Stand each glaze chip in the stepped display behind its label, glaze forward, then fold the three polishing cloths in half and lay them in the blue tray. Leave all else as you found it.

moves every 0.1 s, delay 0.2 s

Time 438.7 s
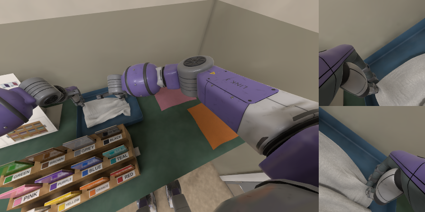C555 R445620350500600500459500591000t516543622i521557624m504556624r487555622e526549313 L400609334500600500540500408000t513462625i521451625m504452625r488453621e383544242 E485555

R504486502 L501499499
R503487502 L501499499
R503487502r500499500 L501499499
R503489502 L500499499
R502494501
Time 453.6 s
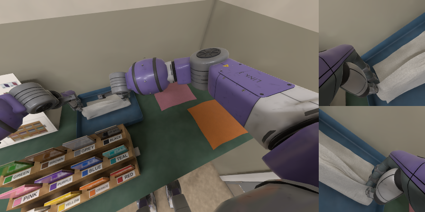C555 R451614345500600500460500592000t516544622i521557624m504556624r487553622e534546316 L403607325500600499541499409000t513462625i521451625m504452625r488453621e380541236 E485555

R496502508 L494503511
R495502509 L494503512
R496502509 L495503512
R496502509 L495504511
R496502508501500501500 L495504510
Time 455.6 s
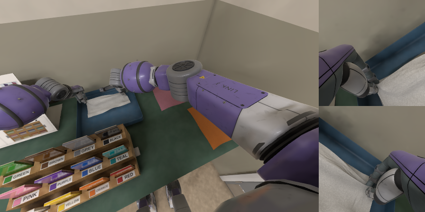C555 R442623363500600501460499591000t516544622i521557624m504555624r487553622e518551310 L392621347500600499540499409000t513462625i521451625m504452625r488453621e390549254 E485555

hold
hold
hold
hold
R500503501499499500500 L499503500
R500506502 L499507501
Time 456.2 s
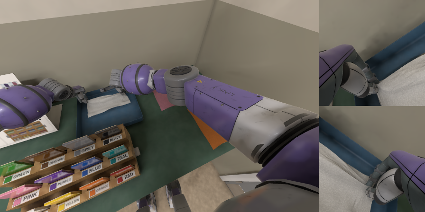C555 R442624364500600501460499592000t516544622i521557624m504555624r487553622e516553308 L391623349500600500541500409000t513462625i521451625m504452625r488453621e391550256 E485555

R500508502499500499500 L500509501501500500500
R500507501 L500508501
R500504500 L500505501
hold
Rt500506498
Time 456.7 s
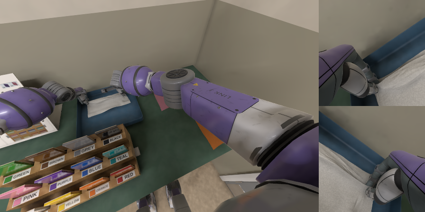C555 R442627364500600500459500591000t516544622i521557624m504555624r487553622e514555306 L391627349500600500541500409000t513462625i521451625m504452625r488453621e392552256 E485555

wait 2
R500501500t500507498
hold
R500502500i499493498
R500502500
R500502500r500499500
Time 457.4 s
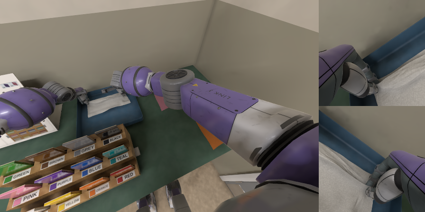C555 R442628365500600500459500591000t516544622i521557625m504556624r487553622e513555306 L391627350500600500541500409000t513462625i521451625m504452625r488453621e393552257 E485555

R500502500m500498500
R500502500t501507497
hold
R500499501t500501499i500497499m501502500r500504500
R499497502t500490501i500505500m500508500r500509500
R499497502t499483502i500511501m500513501r500514500
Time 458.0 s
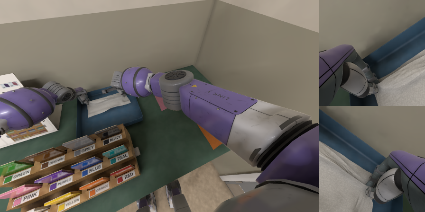C555 R442629365500600500459500591000t516544622i521557625m504555624r487552622e513555305 L391627350500600500541500409000t513462625i521451625m504452625r488453621e393552257 E485555

R499498502t499483502i500512501r501510500
R499499503i500507500r500508500
R498499503
R499500502r500503500
R499500502
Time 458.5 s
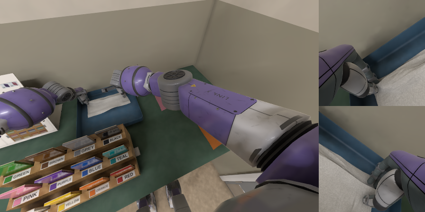C555 R441627366500600500459500591026t515527624i521568625m504568625r488566621e511555305 L391627349500600500541500409000t513462625i521451625m504452625r488453621e393552257 E485555

R499501503
R499502502
R499502501
R499502500
R500502500
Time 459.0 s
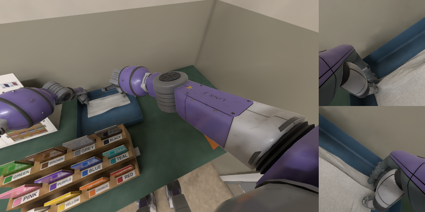C555 R441628367500600500459500591028t515525624i521568625m504568625r488569621e508555303 L391627349500600500541500409000t513462625i521451625m504452625r488453621e393552257 E485555

hold
R500501500
hold
hold
Rt501500500 L499501501
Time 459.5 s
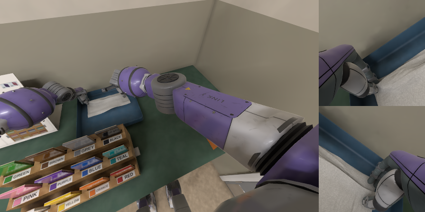C555 R441629367500600500459500591028t515525624i521568625m504568625r488569621e507555302 L391627350500600500541500409000t513462625i521451625m504452625r488453621e393552257 E485555

L499501502t503488496i500504498m500499499r500496501
L499500502t503499498i500491501m500491500r500489501
L499499502t502507499i500487500m500487500r500485500
L499500502t503508499i500484501m500486500r500488500
L499500502i500487500r500493500
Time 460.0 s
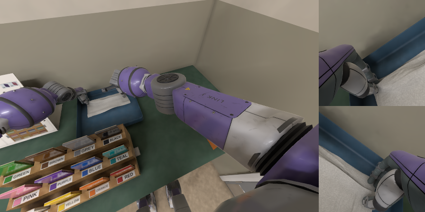C555 R441629367500600500459500591028t515525624i521568625m504568625r488569621e507555302 L390627350500600500541500409000t513463625i521451625m504450625r487449622e393552257 E485555

Lt500503500i500495499m500496500
L500500501i500500499
hold
hold
R500497500 L501494499
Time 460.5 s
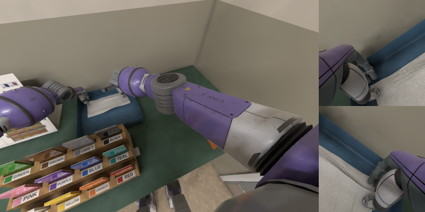C555 R441629367500600500459500591028t515525624i521568625m504568625r488569621e507555302 L390627351500600501541500409018t515470624i521436625m504436625r487437622e393552258 E485555

R500493500 L502488499
R501490500 L503484499
R500490499 L503483498499500501500
R501489500 L504483497
R500489499 L506485496
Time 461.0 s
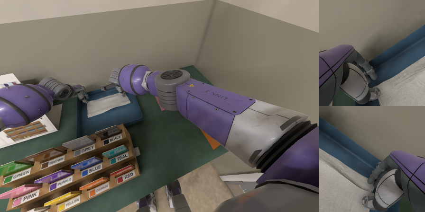C555 R441626367500600500459500591028t515525624i521568625m504568625r488569621e510554304 L391622350500600500541500409018t515470624i521436625m504436625r487437622e392550257 E485555

R501490499 L507486495
R502489499 L508486495
R503489500 L508486495
R503490500 L508487495e496491497
R502491499 L508488495
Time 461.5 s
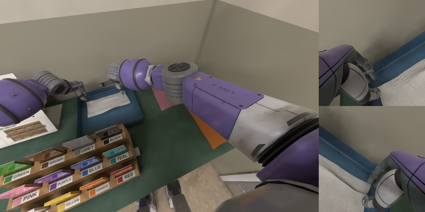C555 R442619367500600500459500591028t515525624i521568625m504568625r488569621e514551308 L394613348499600500541500409018t515470624i521436625m504436625r487437622e389547254 E485555

R502493500 L506490496
R501496500 L504494498
hold
hold
hold
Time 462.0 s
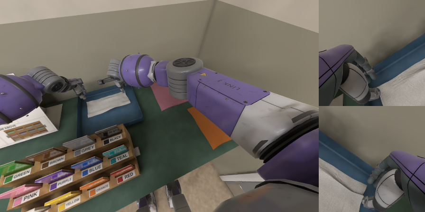C555 R442616367500600500459500591028t515525624i521568625m504568625r488569621e517549310 L397608346499600500541500409018t515470624i521436625m504436625r487437622e387544252 E485555

R499504499t500502500i500499500m500497500r500497500
R498508498t500504500i500496500m500495500r500495500
R497509497t500504500m500496500
R497508498t499500500i500501500m500499500
R498509498t500504499i500499500m500498499
R499509498t500501500m500499500
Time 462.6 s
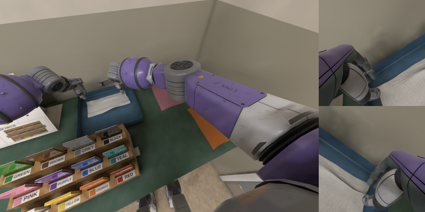C555 R441619366500600500459500591021t516529624i521565625m504564625r488564621e516550309 L398608346499600500541500409018t515470624i521436625m504436625r487437622e387544252 E485555

R498508498t500503500m500499500
R498509499t500507498i500496499m500498499
R499509499t499500500i500499500m500501500
R500508499t500498501
R500509499
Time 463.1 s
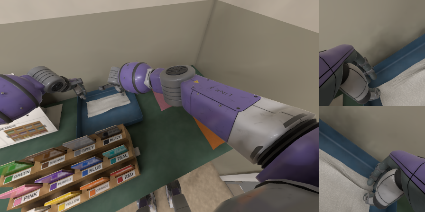C555 R441624365500600500459500591014t515534623i521563625m504562625r488564621e513552307 L398608346499600500541500409018t515470624i521436625m504436625r487437622e387544252 E485555

R500508499
R500504499
R500501500
hold
hold
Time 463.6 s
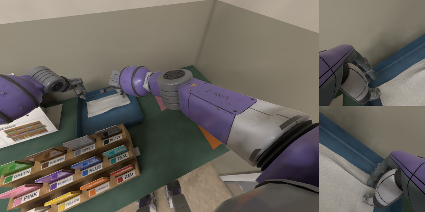C555 R441627364500600500459500591018t515530625i521563625m504564625r488564621e512554305 L398608346499600500540500409018t515470624i521436625m504436625r487437622e387544252 E485555

hold
R500501500
R500502500
R500503500
R500503500
R500503500
R500503500
R500503500
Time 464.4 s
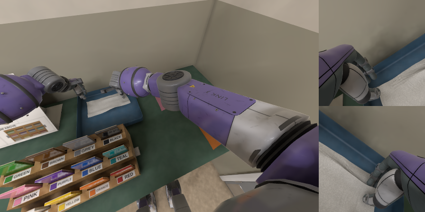C555 R441628365500600500459500591018t515530625i521563625m504564625r488564621e511555304 L398608346499600500540500409018t515470624i521436625m504436625r487437622e387544252 E485555

R500504499
hold
R500503500
Ri501501501
L500500500
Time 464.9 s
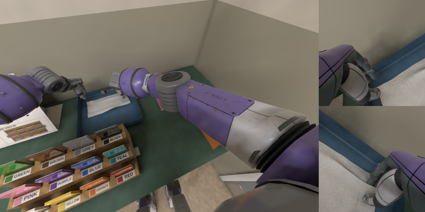C555 R440629365500600500459500591018t515530625i521563625m504564625r488564621e510555304 L397608346499600500541500409018t515470624i521436625m504436625r487437622e387544253 E485555

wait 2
Rt500500499
Ri500502500
Rm501500501
Ri500503501
Rt500501500i500503501
R500503499500501501500t500502500i499500500m499500500r500496500
Rt500507499i500497499m499498499r500494500
R501503499500500500500
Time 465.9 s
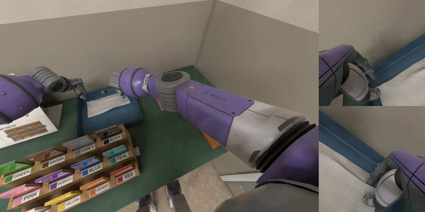C555 R440629365500600500459500591018t515530624i521563625m505563625r488564621e510555304 L398608346499600500540500409018t515470624i521436625m504436625r487437622e387544252 E485555

R501503499t500504500r500497500
Rt501500500r500498500
Rt500499500
Rt500498500
R501504499i500500501m500500501r500499500
Rt500498501
Ri500501501
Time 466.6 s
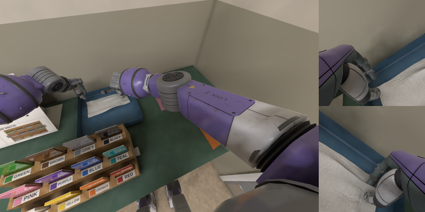C555 R440629365499600501460499591011t515534623i521560625m504561624r488557622e511555304 L398608346499600500540500409018t515470624i521436625m504436625r487437622e387544252 E485555

hold
Ri500501500m500499500r500499500
Ri500501500
R501504499500500500500t500498500m500501500r500502500
R501504499501500500500t500496500i500503500m500503500r500506500
Ri500504501m500504501r500509500
Rt500495501i500504501m500504501
Ri500504501m500504501
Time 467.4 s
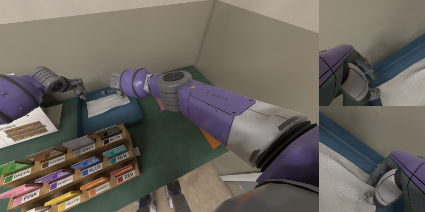C555 R440629365499600502460498591012t515533623i521561625m504561625r488558621e512556305 L398608346499600500540500409018t515470624i521436625m504436625r487437622e387544252 E485555

Rt500495502i500504501
Ri500505501m501503501
R501504500t500494501
Rt500494501
Rt500493501
hold
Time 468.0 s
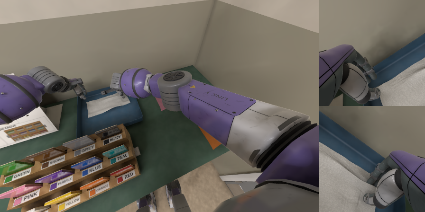C555 R440629365499600502460498591019t515531624i521565626m505565625r488565622e512555305 L398608346499600500540500409018t515470624i521436625m504436625r487437622e387544252 E485555

Rm499502500
Rt500493501i501504500m499503500r500501500
R501504500t500486501i501510500m499509500r500507500
R501504501t500480500i500517499m500515500r500511500
R500504501t500479500i500516499m500514500r500510500
R500504501t500483500i500511499m500510500
R500504501t500488500i500500501
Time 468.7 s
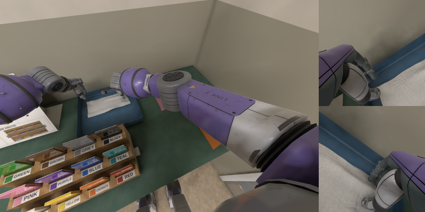C555 R440629365499600502460498591042t515519624i521577625m504576625r488573622e511555305 L398608346499600500540500409018t515470624i521436625m504436625r487437622e387544252 E485555

R499504501t500502500i500498501r500499500
R499503502t501515499i499494500m500496499
R499503502t500503500i500499500m501500500r499500500
R499504503t500506500i500496500m500495500r500501500
R499504503t500500501i500500501m500499500
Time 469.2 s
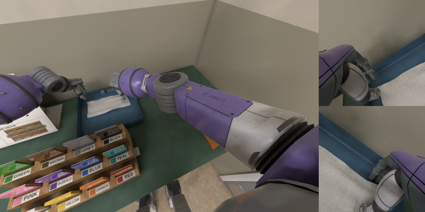C555 R440629366499600501460499591050t515515624i521579625m504581625r488576622e509555303 L398608346499600500540500409018t515470624i521436625m504436625r487437622e387544253 E485555

Rt501507500i500497500r500499500
R500503501t501513499i500495499m500499500r500498500
Rt502517498i500492499m500497500
Rt501514498i500493499m500496500r500497500
Rt501508499m500496500r500496500
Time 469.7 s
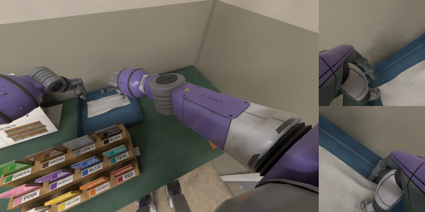C555 R439629367499600501460499591041t515521624i521574625m504579625r487575622e507555302 L398608346499600500541500409018t515470624i521436625m504436625r487437622e387544253 E485555

Rt500501500i500498500m500497500r500495500
Rt500498501r500495500
Rt500497501m500498500
Rt500496501i500501500
R501503500r500499500
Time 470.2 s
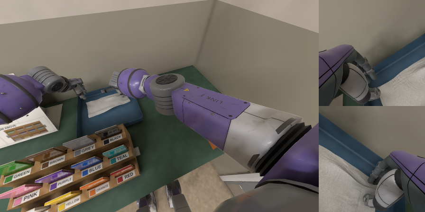C555 R439629367499600502460498591027t516530623i521569625m504574625r487569622e507555301 L398608346499600500540500409018t515470624i521436625m504436625r487437622e387544252 E485555

Rr500499500
Rt499496501
hold
R500503500t499495501
R500503501t499492502i500503501m500502501r500504500
R500503501t499489502i500506501m500504501r500509500
R500503501t499488501i500507500m500505500r500510500
Rt500488501i500505500r500507500
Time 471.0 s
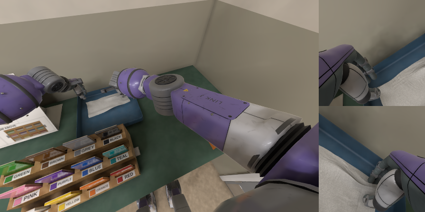C555 R439629367499600502460498591028t516528623i521571625m504573625r487568622e506555301 L398608346499600500541500409018t515470624i521436625m504436625r487437622e387544252 E485555

Rt500488501
Rt500490500
Rt500491500
Rt500492500
hold
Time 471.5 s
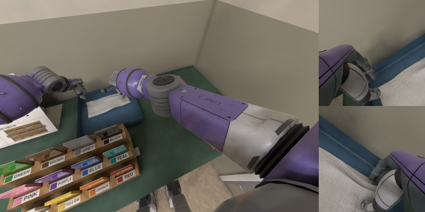C555 R439629368499600501460498591045t515517624i521578625m504578625r487578622e504555300 L398608346499600500540500409018t515470624i521436625m504436625r487437622e387544252 E485555

hold
hold
R501497500t501505500i500497500m500499500r500495500 L502499499
R503489499t501510500i500495500m500498500 L505497499
R504480500t501515499i500493499m500497500 L509495499501499499500
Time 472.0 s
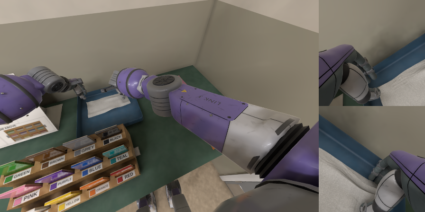C555 R439629367499600501460499591050t515512624i521578625m504578625r487578622e505555300 L398608346499600500540500409018t515470624i521436625m504436625r487437622e387544252 E485555

R505477499t500509499m500497500r500497500 L511495498t500504500i500496500m500496500r500495500
R508476498t499500500i500499500m500497500r500500499 L512497498t500510500i500491500m500491500r500490500
R512478498t500500501i500499500m500499500r500501500 L514497499
R518482499500500500500t500496501i500502501m500499500r500501500 L516497500500501500500
R522487499 L515498501
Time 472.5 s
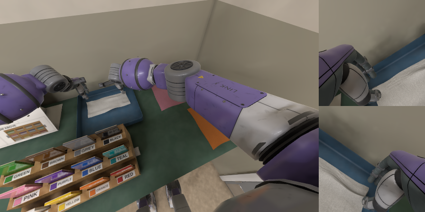C555 R442618367499600502460498591034t515524624i521571625m504574625r487572621e516550309 L403606345500600501541501409030t515476624i521431625m504430625r487430622e387544252 E485555

R523489499 L515498501
R523489499 L515498500
R523489499 L514498501500501500500
R524488500500501500500 L513498501
R523489500 L512498501
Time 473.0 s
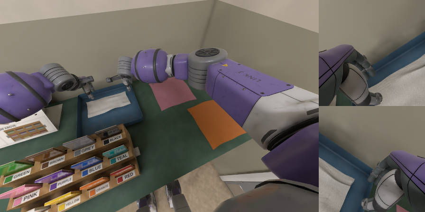C555 R454610366499600503460497591037t515521624i521573626m504573625r487573621e532545316 L412605345500600501540501409037t515479624i521427625m504427625r487427622e389544254 E485555

R521490499 L511498500
R518492499 L509499500e501497504
R513494499 L507499501
R507497500
hold
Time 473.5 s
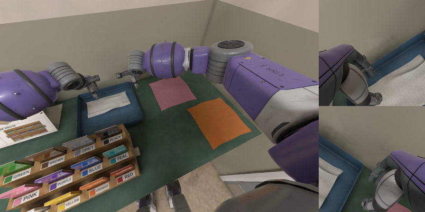C555 R466605366499600503461497592037t515521624i521573626m504573625r487573621e546541318 L417603346500600501540501408037t515480624i521427625m504427625r487427622e390544257 E485555

hold
hold
R507501502 L508501502
R515501504499501500500 L516501504
R524501506 L526501506501501500500
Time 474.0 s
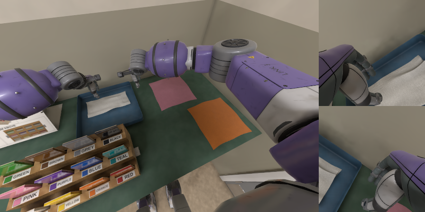C555 R467604366499600503460497592037t515521624i521573626m504573625r487573621e548541318 L418603346500600501540501408037t515480624i521427625m504427625r487427622e390544257 E485555

R530501507 L533502509
R536501508 L537502510
R539502509 L540502511500501501500e522503524
R541502510500501499500 L541502511e525502525
R540502510 L541502511e526504523
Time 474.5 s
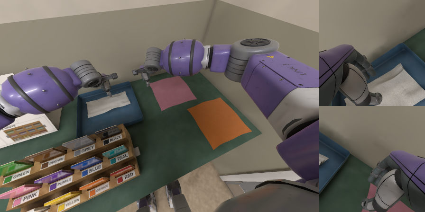C555 R483604370499600502461498592037t515521624i521573626m504573625r487573621e560540318 L435604350500600502539501408037t515480624i521427625m504427625r487427622e397547265 E485555

R540501510499501500500 L541503511e528505522
R540502510 L541502511500501500500e529504521
R539502510 L541502511e531504519
R539505510 L541504511e533505518
R539508511 L541507511e535505516
